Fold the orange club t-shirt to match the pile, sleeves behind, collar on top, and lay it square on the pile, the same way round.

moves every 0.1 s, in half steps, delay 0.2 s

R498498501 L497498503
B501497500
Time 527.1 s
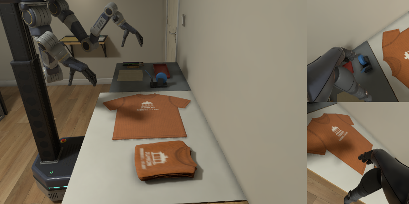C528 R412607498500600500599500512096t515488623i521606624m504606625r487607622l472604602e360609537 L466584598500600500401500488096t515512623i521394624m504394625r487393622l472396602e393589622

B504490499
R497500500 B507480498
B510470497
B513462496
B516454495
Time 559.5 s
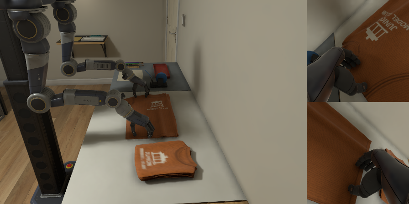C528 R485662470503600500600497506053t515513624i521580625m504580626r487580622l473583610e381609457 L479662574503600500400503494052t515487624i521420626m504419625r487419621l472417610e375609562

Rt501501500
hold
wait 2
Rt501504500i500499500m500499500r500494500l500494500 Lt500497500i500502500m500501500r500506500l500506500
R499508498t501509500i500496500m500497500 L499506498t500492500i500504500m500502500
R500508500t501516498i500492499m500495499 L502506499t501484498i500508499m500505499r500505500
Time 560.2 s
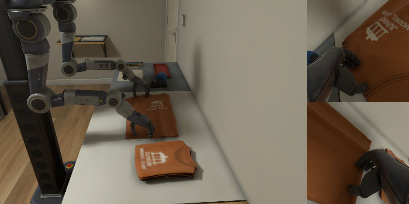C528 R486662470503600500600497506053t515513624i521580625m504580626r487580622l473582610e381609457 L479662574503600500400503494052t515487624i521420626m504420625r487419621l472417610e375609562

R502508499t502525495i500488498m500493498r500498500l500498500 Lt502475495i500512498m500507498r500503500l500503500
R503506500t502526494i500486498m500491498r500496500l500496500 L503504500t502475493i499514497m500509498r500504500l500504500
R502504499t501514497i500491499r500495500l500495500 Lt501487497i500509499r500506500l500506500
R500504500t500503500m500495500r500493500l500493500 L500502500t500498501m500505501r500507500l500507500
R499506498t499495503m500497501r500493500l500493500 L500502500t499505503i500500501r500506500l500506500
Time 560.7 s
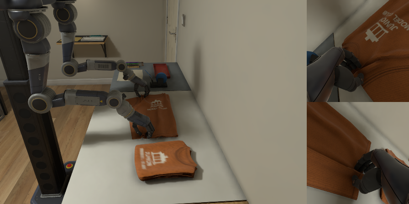C528 R487662470503600500600497506013t517540619i521566624m504570623r487572622l472574610e382609458 L480662574503600500400503494014t517461619i521435623m504429623r487428621l472426610e376609562

R499506498t499495502l500496500 L500504500t499506503
R500508500t499491503i500503501m500501501r500501500l500501500 L500506500t499509503i500497501m500499501r500499500l500499500
R500510500t499489503i500504502m500502501r500503500l500503500 L500506500t499510503i500495502m500499501l501497500
R500510500t499488503i500505502r500504500l500503500 L503506500t499510502r500497500
Rt499494502i500503501r500497500l500497500 Lt500504501i500498500r500504500l500504500
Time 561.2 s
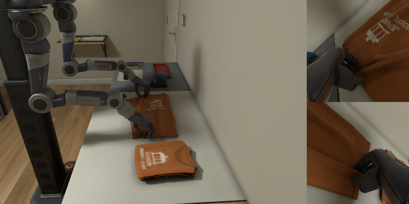C528 R488662470504600500600496506014t516536621i521564624m504566624r487566622l472568610e382609458 L481662574503600500400503494016t516465622i521436624m504433624r487433622l472432610e376609562

R497512500t500500501i500499500m500500501 L500506500t500497500i500502500m500501500
R499512498t500507499i500496499m500498500r500496500 L500506500t501491498i500504499m500502499
Rt501514496i500492498m500496499l500498500 Lt501485496i500507498m500504499
R500512500t502521491i500488496m500493498r500498500 L502506499t502479492i500511496m500506498r500501500l500501500
R500508500t502517493l500498500 L502504499m500505499r500501500l500502500
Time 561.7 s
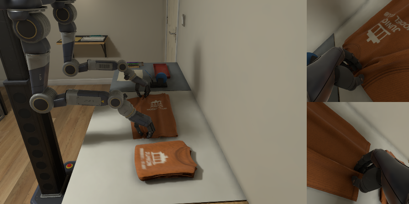C528 R488662470504600500600496506013t516537622i521564624m504566624r487564622l472566610e383609458 L482662574503600500400503494014t516463622i521437624m504433624r487437622l472435610e378609562

R497508500t502514494i500490497m500495499r500498500l500498500 L500504500t502485493i500510497m500505499r500502500
R499508498t502515493r500498500l500498500 L500504500t502484493i499511497m500505499r500502500l500502500
Rt502516493i499489497m500496499r500498500l501498500 L500504500r500502500
R500508500m500496499r500498500l501498500 L503504500t502483492i499512497m501505499r500502500l501502500
R500508500i499488496m500495499r500498500l500498500 L503506500t502482491i500513496r500502500
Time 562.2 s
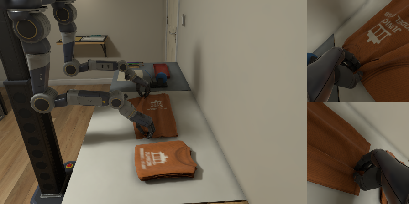C528 R489663470504600500600496506001t517545620i521561623m504561623r487561622l472563610e384609458 L483662574503600500400503494002t516456621i521440624m504438624r487439621l472437610e378609562

R502508499t502517492i500487496r500498500l500498500 L503506500m500505498r500502500l500502500
R502510499 L503506500t502481491i500513495m500506498
R502510499m501495499r500499500l500499500 Lr500501500
R500510500t502518491i499487495r500499500l500499500 Lr500501500l500501500
Rt502519491i499486495r500499500 L500506500t502480490i499514495
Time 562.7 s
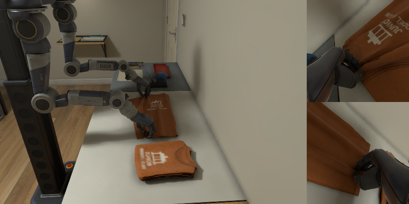C528 R490662470504600500600496506000t517545621i521560624m504559623r487558622l473560610e385609458 L484662574503600500400503494002t517456621i521440624m504440624r487442621l472440610e379609562

R497508500m500495498r500499500l500499500 Lr500501500
hold
Rr500499500 Ll500501500
Rm500494498l500499500
Lm500506498
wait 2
R499502498i499485495 L500498500t502479490
R502494499t502520490 L503490500500500500500
R504484499r500499500 L506480501i499515495r500501500
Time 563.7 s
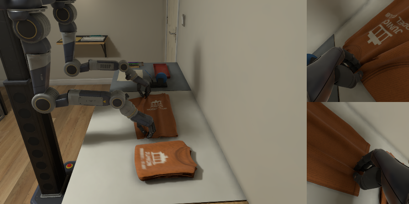C528 R490662470504600500600496506000t517545621i521560624m504559624r487557622l472558610e385609458 L484662574503600500400504494001t517456621i521440624m504440624r487443621l472441610e380609562

R504478499m501494498l500499500 L507474502l500501500
R506474498500500497500i500484494 L507472502500500497500t502480490i500517494m500506498
R507472499r500499500 L508472501t502480490r500501500
R511470501t502521490 L511470501500500497500
R516466500500500497500 L517466502t502479490l500501500
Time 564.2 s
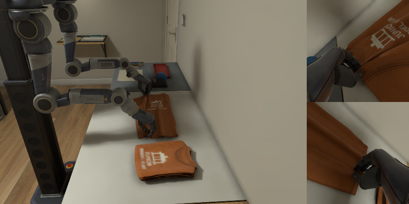C528 R492658470504600500600496506000t517545621i520560625m504558624r487556622l472557610e386609458 L486657574504600500400504494000t517455621i520439625m504441624r487444621l472442610e381609562

R520464502m500493497 L521462501500500497500m501507498
R524462501500500497500i499483494l500499500 L523460502500500497500m501507497r500501500
R525460502499500496500r500499500 L527456501499500496500t501479489i498518493
R527460501499500496500t502521489 L528456503501500494500
R528462503502500496500 L528460503
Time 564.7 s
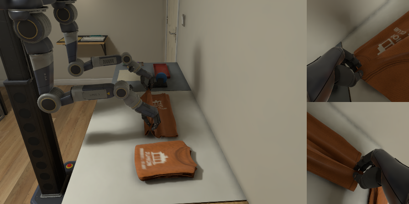C528 R497649470506600500600494506000t517546622i521561625m504558625r487555622l472557610e391609459 L491648575506600500400507494000t518455622i522439625m504441625r487445621l472443610e385609563

R527464501502500496500 L528462500500500497500
R527468501499500496500 L528464500500500497500
R525470502499500496500 L527466501501500494500
R525472502 L527468501
R527472501502500496500 L527470501499500496500
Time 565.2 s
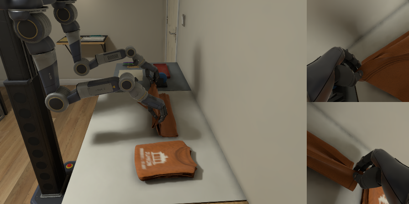C528 R505639470510600500599490506000t517545622i520561625m504558625r487554622l472556610e399609459 L499637575510600501401510494000t517455622i520439625m504442625r487446621l472443610e394609564

R527474501501500494500 L528470503499500496500
R527476501 L528472503502500496500
R525478502500500497500 L527476501502500496500
R524480501500500497500 L526478500
R524480501500500497500 L524478501500500497500
